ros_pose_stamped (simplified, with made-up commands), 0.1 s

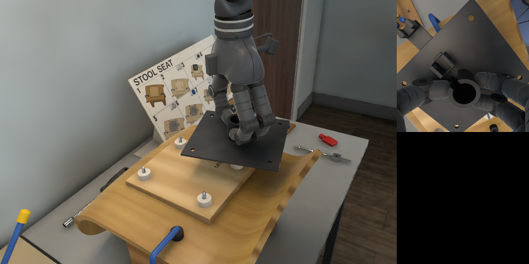R 402 -594 288, -2 0 -100, -14 99 0, 25, tips 0 -25 158, 15 24 161, -15 21 160. Base. Camera 601 -107 625, -21 -81 -54, -95 29 -7
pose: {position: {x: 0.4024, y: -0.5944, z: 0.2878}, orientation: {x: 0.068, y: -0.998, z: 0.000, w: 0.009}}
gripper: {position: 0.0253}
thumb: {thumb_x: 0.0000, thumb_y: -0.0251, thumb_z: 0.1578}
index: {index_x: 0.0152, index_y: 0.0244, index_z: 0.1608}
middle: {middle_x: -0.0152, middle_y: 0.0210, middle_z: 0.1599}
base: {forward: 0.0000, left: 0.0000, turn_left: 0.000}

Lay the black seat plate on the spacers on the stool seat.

pose: {position: {x: 0.4444, y: -0.5733, z: 0.2836}, orientation: {x: 0.001, y: -1.000, z: -0.002, w: 0.006}}
gripper: {position: 0.0107}
thumb: {thumb_x: 0.0000, thumb_y: -0.0063, thumb_z: 0.1467}
index: {index_x: 0.0152, index_y: 0.0044, index_z: 0.1498}
middle: {middle_x: -0.0152, middle_y: 0.0042, middle_z: 0.1507}
